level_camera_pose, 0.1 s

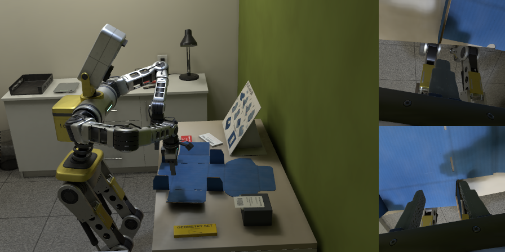R -95 949 1642, 5 98 17, -9 18 -98, 55. L -189 967 1880, -8 99 -7, -10 -8 -99, 0. Base. Camera 1059, -1 41 91, 100 3 0
R476737660505598517491518402055 L453742720492599493490492401000 B500500500

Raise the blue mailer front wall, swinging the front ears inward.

R486741657506599509490510401092 L451748721490599501490500400000
